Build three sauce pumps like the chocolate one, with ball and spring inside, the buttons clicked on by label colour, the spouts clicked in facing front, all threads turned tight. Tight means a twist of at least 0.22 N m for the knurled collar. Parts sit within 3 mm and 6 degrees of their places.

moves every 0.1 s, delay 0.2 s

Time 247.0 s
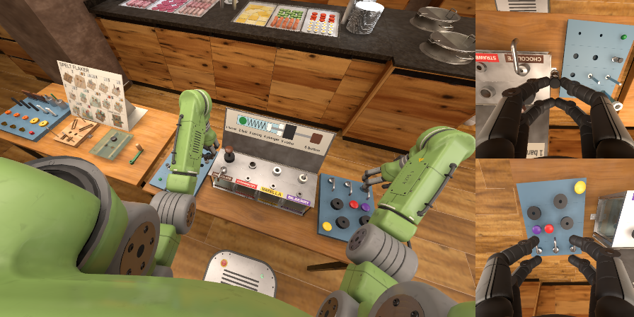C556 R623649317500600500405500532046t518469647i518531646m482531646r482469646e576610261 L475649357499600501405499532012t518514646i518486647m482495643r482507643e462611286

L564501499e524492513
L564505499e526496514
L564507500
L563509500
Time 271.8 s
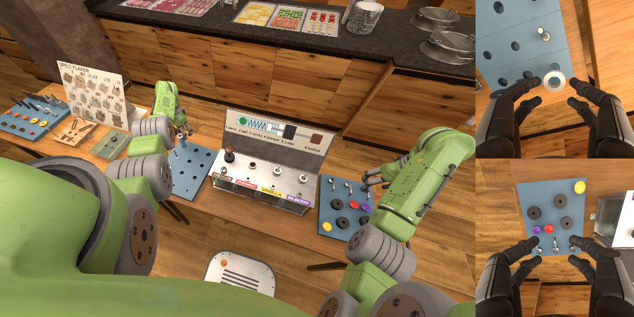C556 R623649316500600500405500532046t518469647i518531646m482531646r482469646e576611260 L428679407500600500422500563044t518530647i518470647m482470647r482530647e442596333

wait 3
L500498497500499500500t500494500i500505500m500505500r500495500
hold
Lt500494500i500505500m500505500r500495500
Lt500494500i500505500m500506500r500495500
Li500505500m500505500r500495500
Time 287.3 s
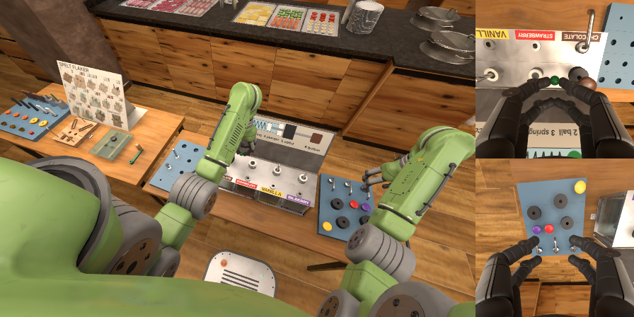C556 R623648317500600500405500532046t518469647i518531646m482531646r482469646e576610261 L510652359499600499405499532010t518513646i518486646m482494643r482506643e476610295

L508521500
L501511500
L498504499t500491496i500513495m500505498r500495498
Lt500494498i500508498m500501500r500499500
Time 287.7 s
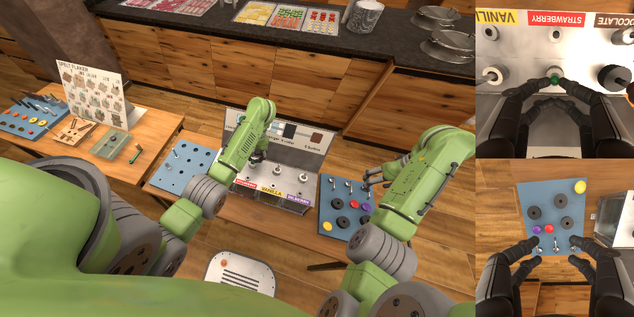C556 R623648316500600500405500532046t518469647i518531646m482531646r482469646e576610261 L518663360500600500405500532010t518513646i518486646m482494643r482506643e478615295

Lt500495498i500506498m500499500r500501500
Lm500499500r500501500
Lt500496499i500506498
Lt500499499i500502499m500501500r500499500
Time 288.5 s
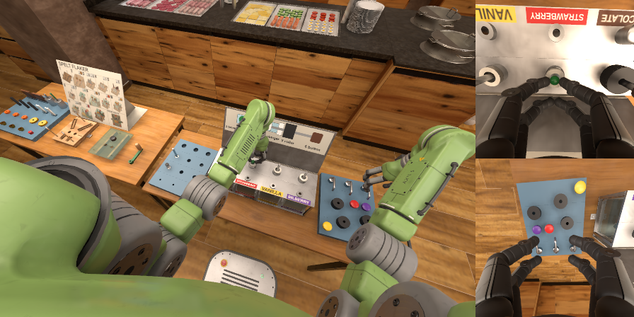C556 R623648317500600500405500532046t518469647i518531646m482531646r482469646e576610261 L518664360500600500405500532013t518514646i518484647m482492644r482507644e478615295

Lt500505500i500495500m500493501r500508501
Lt500506500i500495500m500490502r500511502
L498498499t500505500m500490502r500510502
L494489499t500503500
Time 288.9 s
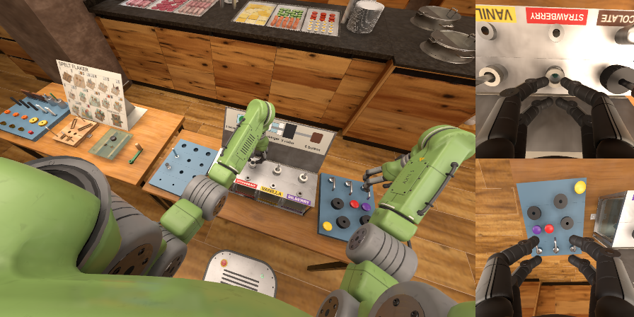C556 R623648317500600500405500532046t518469647i518531646m482531646r482469646e576610261 L518664360500600500405500532020t518518647i518481647m482488645r482512645e478615295

L488478499m500495501r500504501
L475466499
L462460500
L450465504r500501500
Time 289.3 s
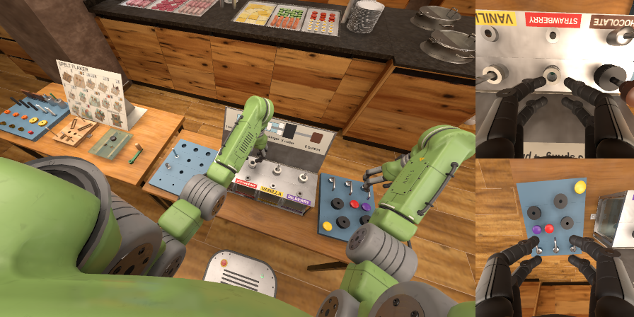C556 R623648316500600500405500532046t518469647i518531646m482531646r482469646e576610261 L514657360500600500405500532027t518522647i518478647m482479646r482520646e475611294

L443476509
L439489513
L438501515
L438511513e480499502
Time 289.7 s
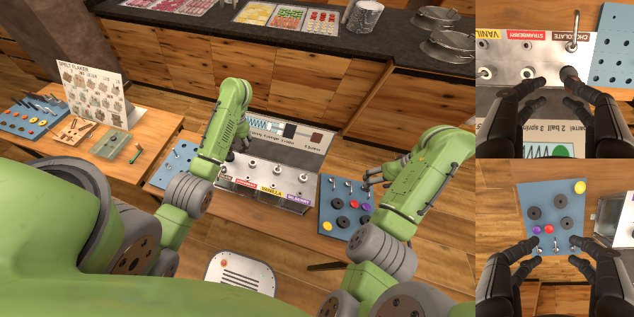C556 R623648317500600500405500532046t518469647i518531646m482531646r482469646e576610261 L492644363501600501405501532027t518522647i518478647m482478647r482522647e466605293

L440518511e481504502
L442525507
L444531505
L446533504
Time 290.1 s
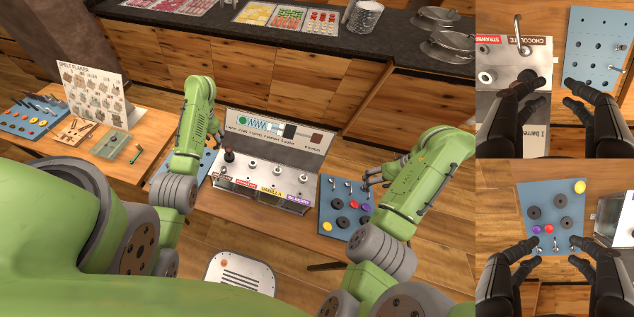C556 R623648317500600500405500532046t518469647i518531646m482531646r482469646e576611261 L466650368501600500405501532027t518522647i518478647m482478647r482522646e458607294

L447535504
L447535504
L447534504
L447534504
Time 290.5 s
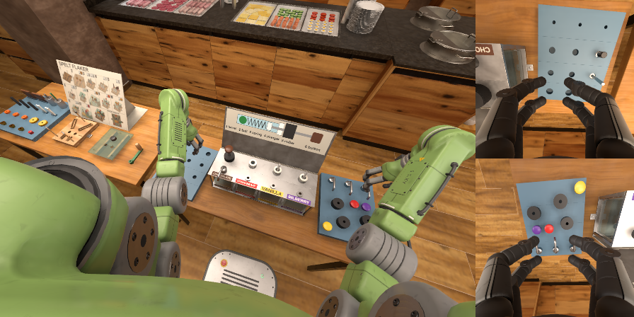C556 R623648317500600500405500532046t518469647i518531646m482531646r482469646e576610261 L442665371501600499405501532027t518522647i518478647m482478647r482522646e450614295

L448533503
L457527502
L469519502
L482511501
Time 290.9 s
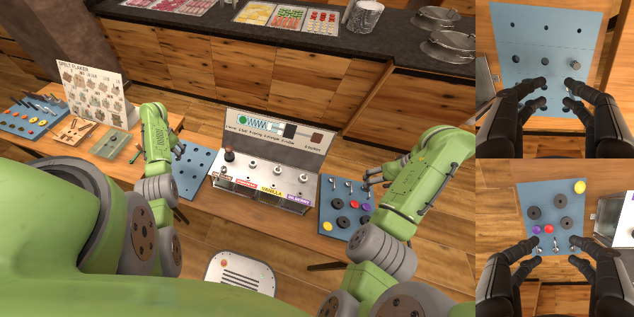C556 R623648317500600500405500532046t518469647i518531646m482531646r482469646e576610261 L420680372501600499405501532027t518522647i518478647m482478647r482522646e442617300

L491505500
hold
hold
L500499500
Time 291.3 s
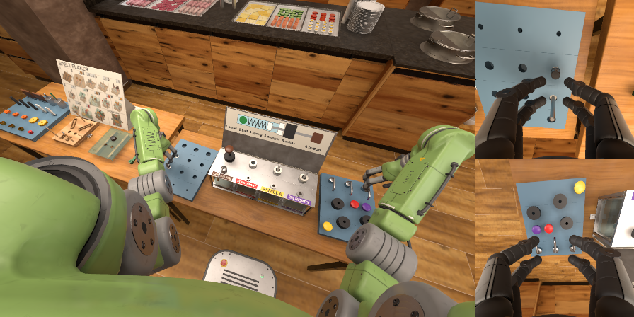C556 R623648317500600500405500532046t518469647i518531646m482531646r482469646e576610261 L413684373501600500405501532027t518522647i518478647m482478647r482522646e440617301

hold
L500500499
hold
hold
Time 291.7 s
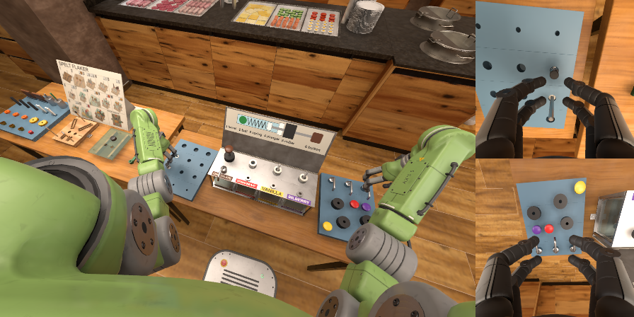C556 R623648317500600500405500532046t518469647i518531646m482531646r482469646e576610261 L412684373500600500405500532027t518522647i518478647m482478647r482522646e440617301

L501499499
L502499499e501496500
hold
hold
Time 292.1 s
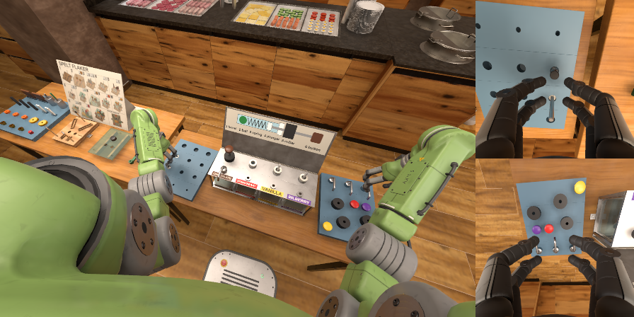C556 R623648317500600500405500532046t518469647i518531646m482531646r482469646e576611261 L413685373500600500405500532027t518522647i518478647m482478647r482522646e440617301

hold
hold
L499506499
L499514498
L499517498
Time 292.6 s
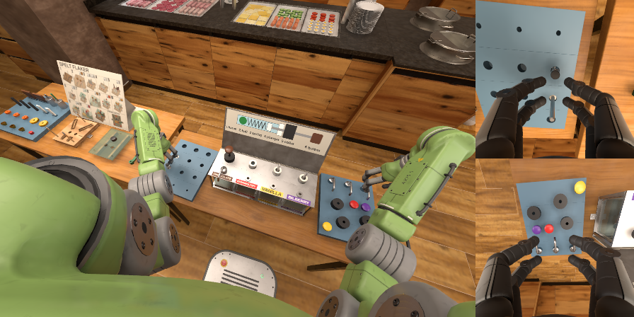C556 R623649317500600500405500532046t518469647i518531646m482531646r482469646e576611261 L413685373500600500405500532027t518522647i518478647m482478647r482522646e440618301

L499515499
L500510499
L500506499
hold
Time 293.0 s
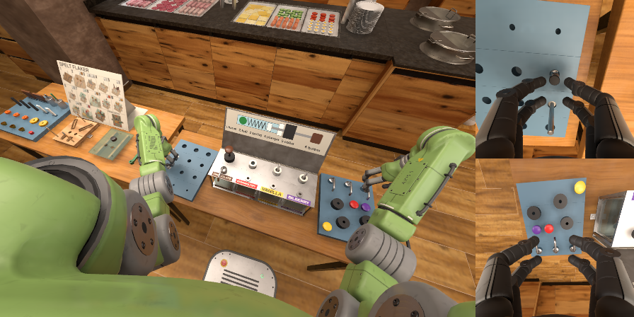C556 R623648317500600500405500532046t518469647i518531646m482531646r482469646e576611261 L413693373500600500405500532027t518522647i518478647m482478647r482522646e439620301

hold
hold
Lt500495500i500505500m500505500r500495500
hold
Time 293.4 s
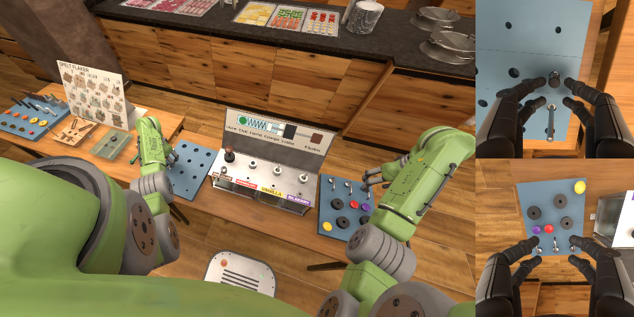C556 R623648317500600500405500532046t518469647i518531646m482531646r482469646e576611261 L412694373500600500405500532027t518522647i518478647m482478647r482522646e439620301

Lt500495500i500505500m500505500
Lt500495500i500506500m500505500r500495500
Lt500495500i500505500m500505500r500495500
Lt500499500i500501500m500502500r500498500
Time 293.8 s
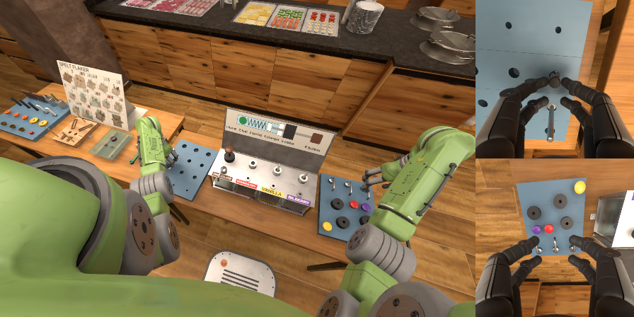C556 R623648317500600500405500532046t518469647i518531646m482531646r482469646e576611261 L412694373500600500405500532016t518516647i518484647m482484647r482517647e439620301

Lt500496498i500507497m500505498r500495498
Lt500492496i500514494m500510495r500490495
Lt500488495i500518492m500514493r500486493
L501497499m500511495r500489495
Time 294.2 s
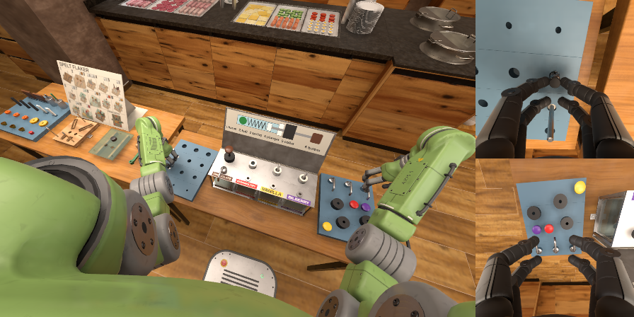C556 R623648317500600500405500532046t518469647i518531646m482531646r482469646e576611261 L412694373500600500405500532013t518515646i518485647m482490645r482510645e439620301

L501488499t500488495i500517493m500508497
L503479499
L515475501
L530474504
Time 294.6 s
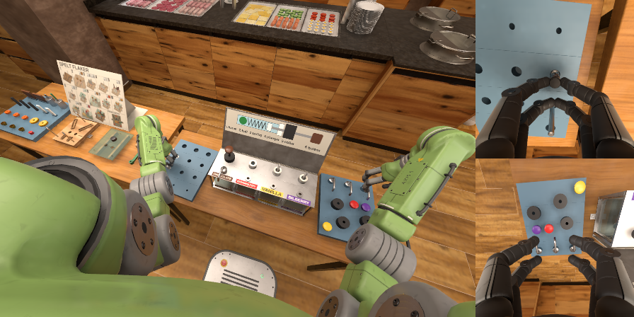C556 R623648317500600500405500532046t518469647i518531646m482531646r482469646e576611260 L413689373500600500405500532012t518514646i518486646m482494643r482506643e440619301

L544471507
L553469508
L557469508
L557467509
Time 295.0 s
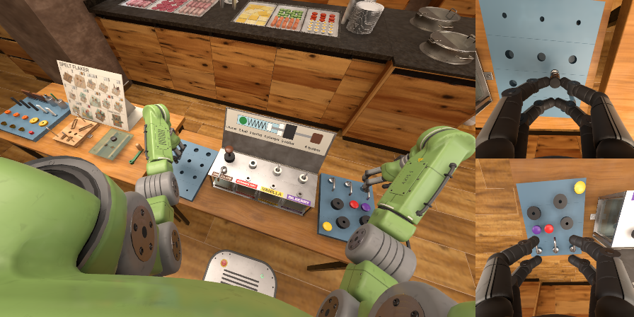C556 R623648317500600500405500532046t518469647i518531646m482531646r482469646e576611261 L431677376500600500405500532012t518514646i518486646m482494643r482506643e447617300

L556468508
L556468508
L557468508
Re501501501 L558470506e522480512
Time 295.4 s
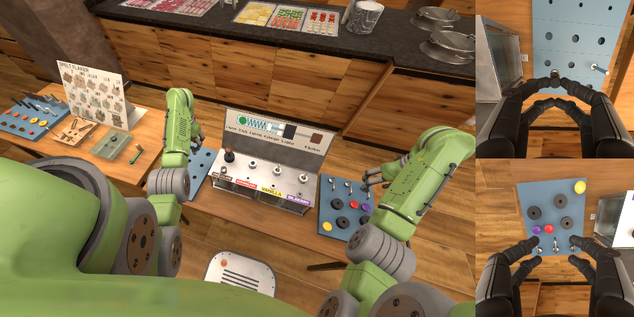C556 R623649317500600500405500532046t518469647i518531646m482531646r482469646e576611261 L456663380500600500405500532012t518514646i518486646m482494643r482506643e456611303

L559476500
L561482494
L561490486
L561496479
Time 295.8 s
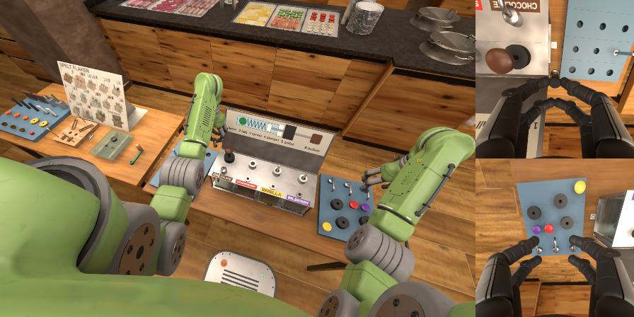C556 R623649316500600500405500532046t518469647i518531646m482531646r482469646e576612260 L482653381499600500405499532012t518514646i518486646m482494643r482506643e466606306

L559502474
L556505473
L547506477
L535504483
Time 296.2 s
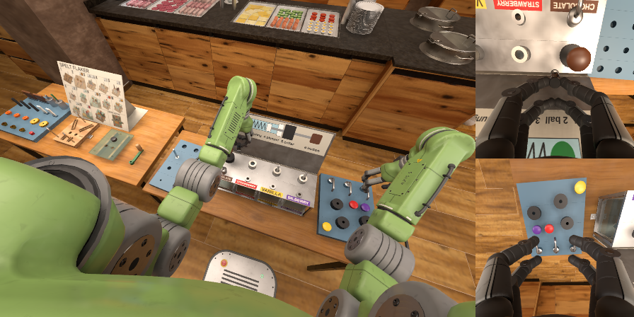C556 R623649316500600500405500532046t518469647i518531646m482531646r482469646e576612261 L508653371499600500405499532012t518514646i518486646m482494643r482506643e476608302

L520502490
L509501494
L502500497
hold
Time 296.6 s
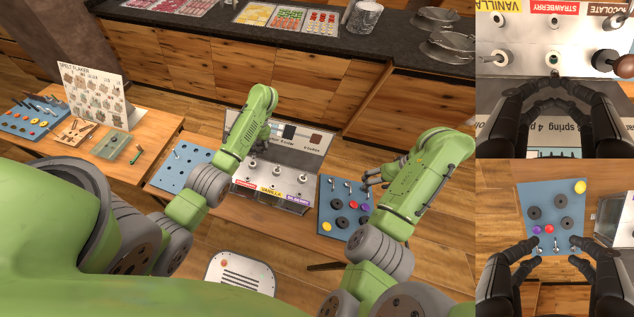C556 R623649317500600500405500532046t518469647i518531646m482531646r482469646e575612261 L519655366500600500405500532012t518514646i518486646m482494643r482506643e480609301

hold
L499500499
L498500499500500499500
L493500495498500493500
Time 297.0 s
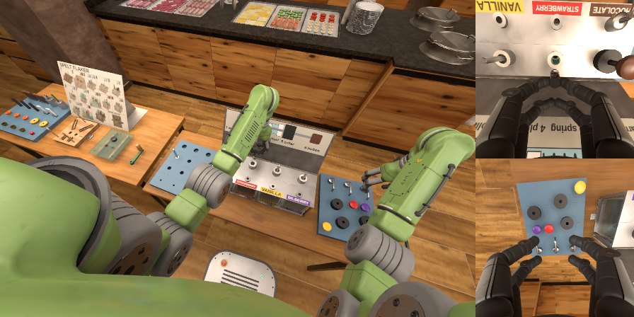C556 R623649316500600500405500532046t518469647i518531646m482531646r482469646e576612261 L520655366500600500405500532012t518514646i518486646m482494643r482506643e481609301

L487501491495500486500
L485503489494500483500
L487503489494501483500
L492504493496500490500
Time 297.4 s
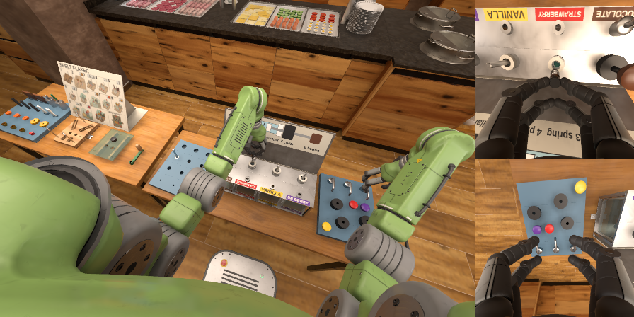C556 R623649316500600500405500532046t518469647i518531646m482531646r482469646e575612261 L516656362517598494407518532012t518514646i518486646m482494643r482506643e474614298

L497504497499500497500
L498504499
L498502500500500501500
L501500499502500507500
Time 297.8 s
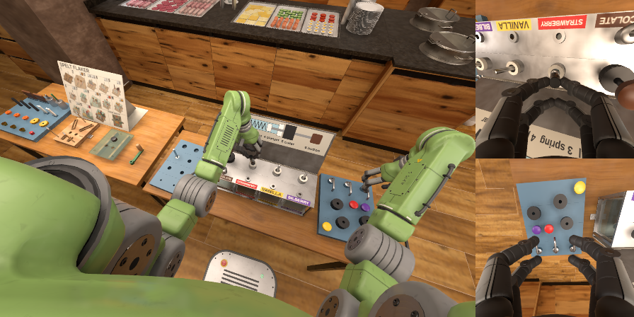C556 R623649317500600500405500532046t518469647i518531646m482531646r482469646e576612261 L515658361526596491409527531012t518514646i518486646m482494643r482506643e471616297

L505499497505500514500
L508499496506500517500
L509501496506500516500
L506506497504500510500
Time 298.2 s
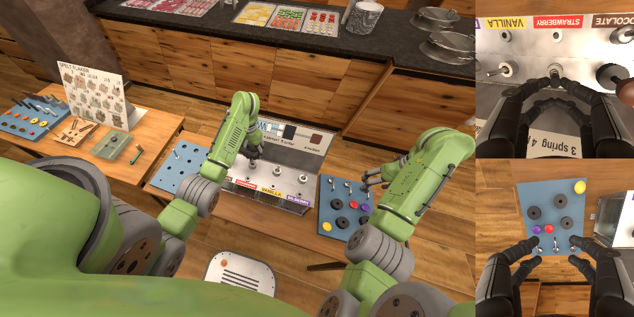C556 R623649317500600500405500532046t518469647i518531646m482531646r482469646e576612261 L516658360509600497406510532012t518514646i518486646m482494643r482506643e475614296

L501512498
L498513499
L498512499
L498508499
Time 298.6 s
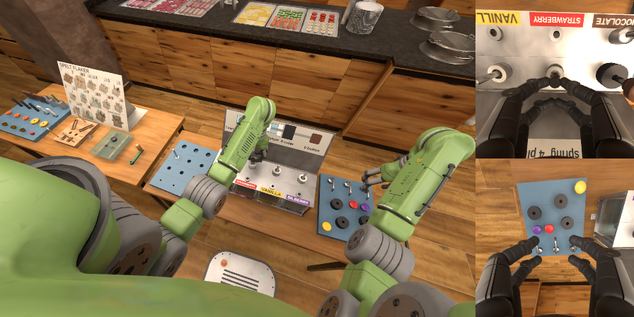C556 R623649317500600500405500532046t518469647i518531646m482531646r482469646e575612261 L517662360500600500405500532012t518514646i518486646m482494643r482506643e477615295

L499504499
L499501499
hold
hold
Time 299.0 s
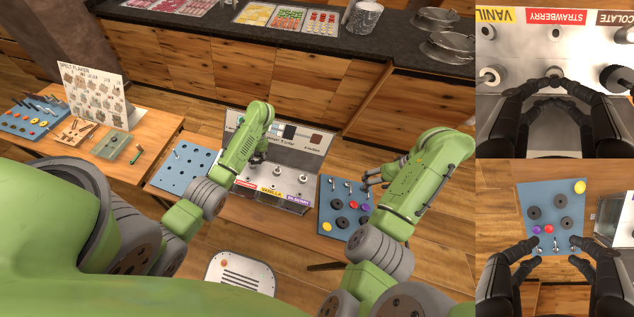C556 R623649317500600500405500532046t518469647i518531646m482531646r482469646e576612261 L517665360500600500405500532012t518514646i518486646m482494643r482506643e477617295

hold
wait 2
L498500500
hold
hold
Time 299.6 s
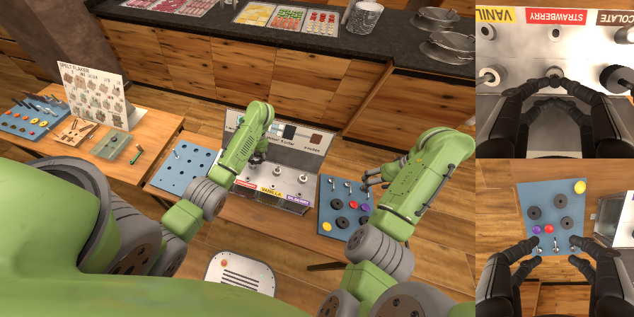C556 R623649317500600500405500532046t518469647i518531646m482531646r482469646e576612261 L517665360500600500405500532012t518514646i518486646m482494643r482506643e477617295

hold
hold
hold
hold
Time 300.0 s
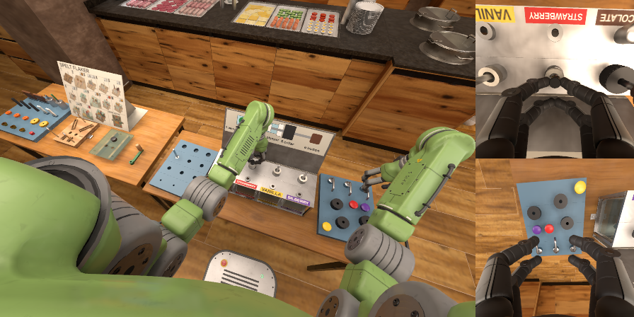C556 R623649317500600500405500532046t518469647i518531646m482531646r482469646e576612261 L517665360500600500405500532012t518514646i518486646m482494643r482506643e477617295

hold
hold
hold
hold
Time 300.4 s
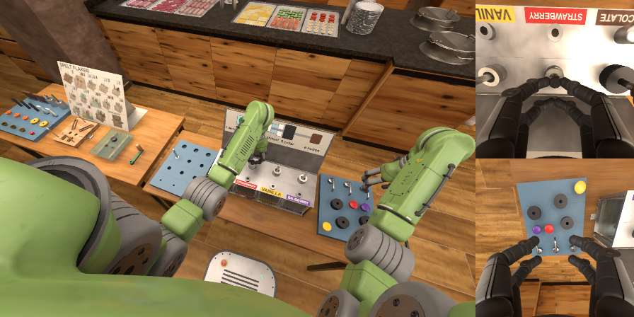C556 R623649317500600500405500532046t518469647i518531646m482531646r482469646e576612261 L517665360500600500405500532012t518514646i518486646m482494643r482506643e477617295

hold
hold
hold
hold
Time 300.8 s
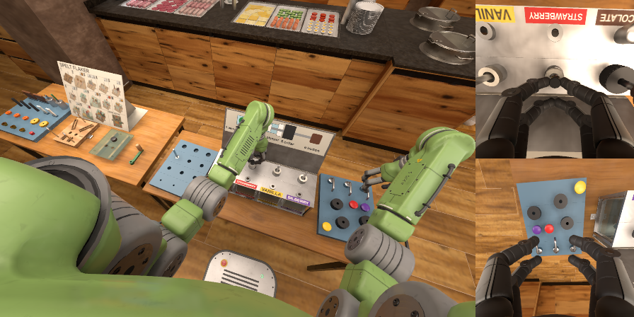C556 R623649317500600500405500532046t518469647i518531646m482531646r482469646e576612261 L517665360500600500405500532012t518514646i518486646m482494643r482506643e477617295

hold
hold
hold
hold
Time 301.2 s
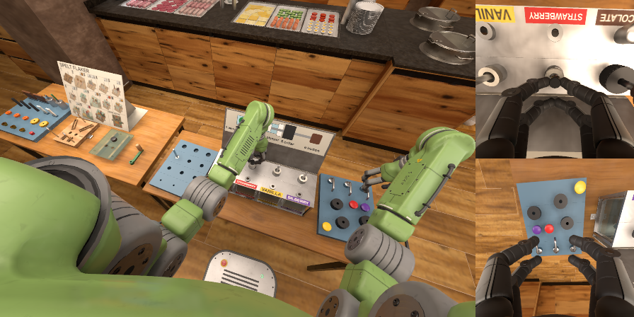C556 R623649317500600500405500532046t518469647i518531646m482531646r482469646e576612261 L517665360500600500405500532012t518514646i518486646m482494643r482506643e477617295

hold
hold
hold
hold
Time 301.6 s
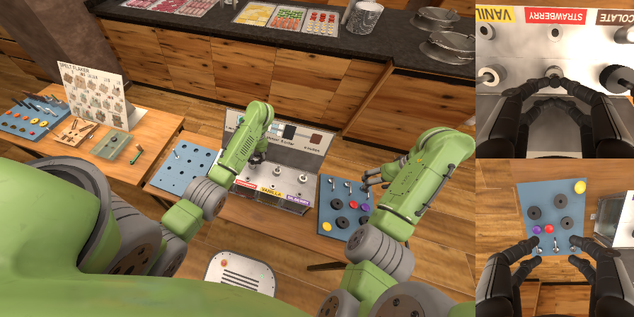C556 R623649317500600500405500532046t518469647i518531646m482531646r482469646e576612261 L517665360500600500405500532012t518514646i518486646m482494643r482506643e477617295

hold
hold
Lt500493497i500510496m500504498r500496498
Lt500499500i500502500m500501500r500499500
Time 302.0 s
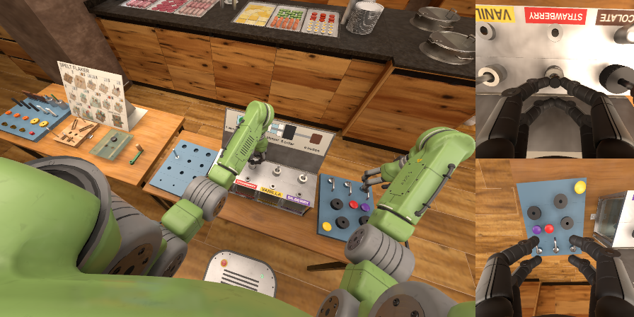C556 R623649317500600500405500532046t518469647i518531646m482531646r482469646e576612261 L517665360500600500405500532012t518514646i518486646m482494643r482506643e477617295

Lt500501500i500499500m500499500r500501500
Lt500502500i500499500m500498500r500501500
Lt500502500i500498500m500498500r500502500
Lt500502500i500498500m500497500r500503500
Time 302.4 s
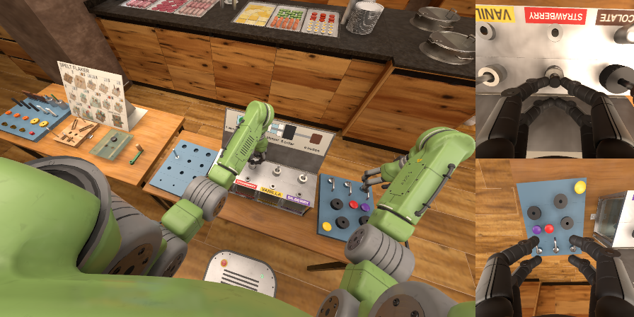C556 R623649317500600500405500532046t518469647i518531646m482531646r482469646e576612261 L517665360500600500405500532016t518516647i518484647m482493643r482508643e477617295

Lt500504499i500496499m500492501r500507501
L498497499t500503500i500496500m500490502r500509502
L495489500i500497500m500491503r500509503
L491479502t500501500m500493502r500507502
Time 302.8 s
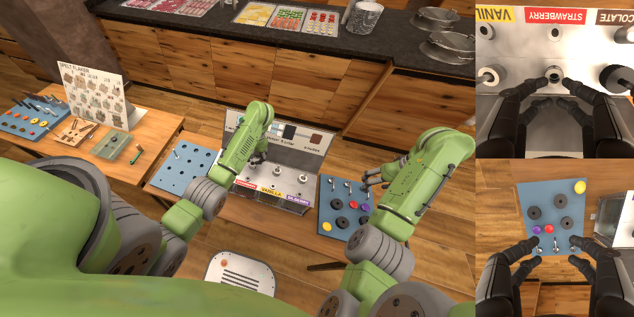C556 R623649317500600500405500532046t518469647i518531646m482531646r482469646e576612261 L517665360500600500405500533023t518520646i518481646m482486644r482514644e477617295

L480467505t500501500
L468460509r500502501
L456464513
L449473516
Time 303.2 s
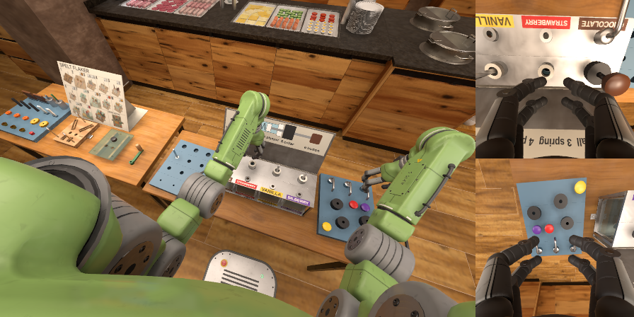C556 R623649317500600500405500532046t518469647i518531646m482531646r482469646e575612261 L509652362501600500405501532025t518521646i518479647m482480646r482520646e474610296

L444486518
L442497519500500501500
L442506518
L443513517
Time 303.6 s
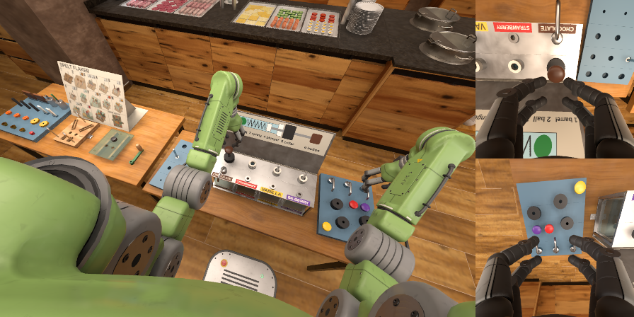C556 R623649317500600500405500532046t518469647i518531646m482531646r482469646e576612261 L486645371501600500405501533026t518521646i518479647m482480646r482521647e466605299

L444519516
L446524515
L447527515
L448528515
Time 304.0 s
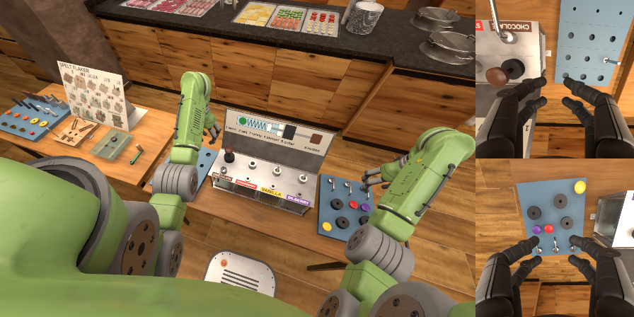C556 R623649317500600500405500532046t518469647i518531646m482531646r482469646e576612261 L461653378501600500405501533026t518521646i518479647m482479646r482521647e457608303

L449529514
L449529514
L450528514
L452526513
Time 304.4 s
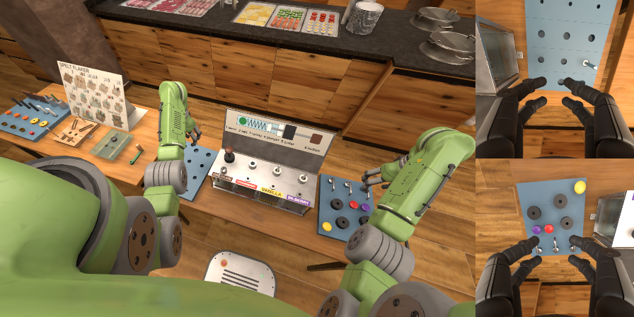C556 R623649316500600500405500532046t518469647i518531646m482531646r482469646e576612261 L439666385501600499405501533026t518521646i518479647m482479646r482521647e449612309

L461521511
L472515508
L484509504
L493504501
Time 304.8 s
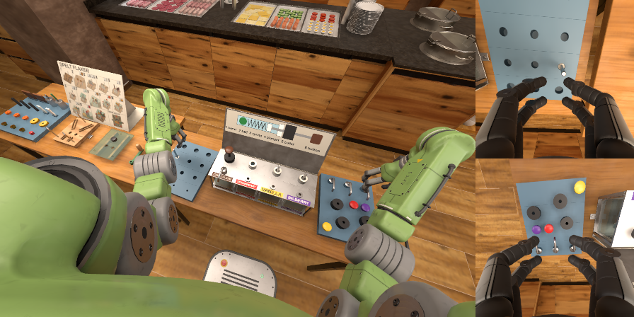C556 R623649316500600500405500532046t518469647i518531646m482531646r482469646e576612260 L421676390501600499405501533026t518521646i518479647m482479646r482521647e441611315

hold
L500499499
hold
hold
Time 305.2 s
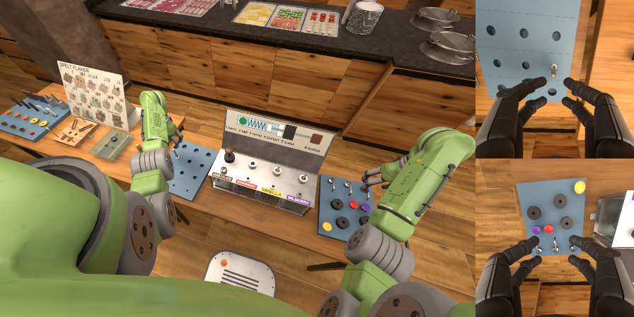C556 R623649316500600500405500532046t518469647i518531646m482531646r482469646e576612261 L419677390500600500405500533026t518521646i518479647m482479646r482521647e440611316

hold
hold
L502499499
hold
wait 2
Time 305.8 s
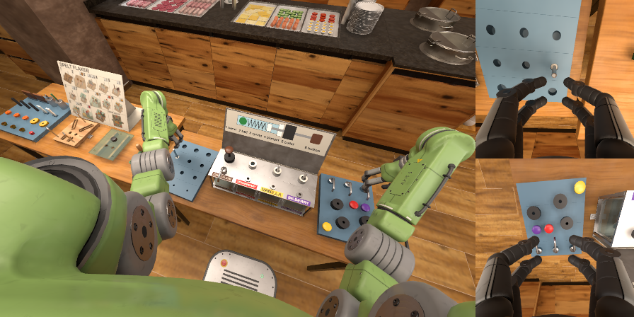C556 R623649316500600500405500532046t518469647i518531646m482531646r482469646e576612260 L420677391500600500405500533026t518521646i518479647m482479646r482521647e440611316

L500506498
L500514498
L500517499
L500515499
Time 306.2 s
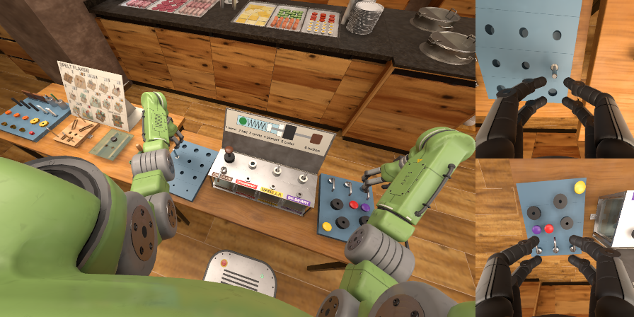C556 R623649316500600500405500532046t518469647i518531646m482531646r482469646e576612261 L420681390500600500405500533026t518521646i518479647m482479646r482521647e440612316

L500510499
L501506498
hold
L500500498
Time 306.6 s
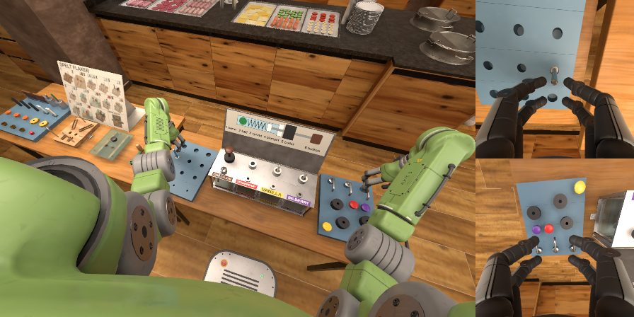C556 R623649316500600500405500532046t518469647i518531646m482531646r482469646e576612260 L420686390500600500405500532026t518521646i518479647m482479646r482521647e440613316

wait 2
Lt500498500i500503500m500502500r500497500
Lt500496500i500505500m500504500r500495500
L500499499t500496500i500505500r500495500
Lt500496500i500505500m500504500r500494500
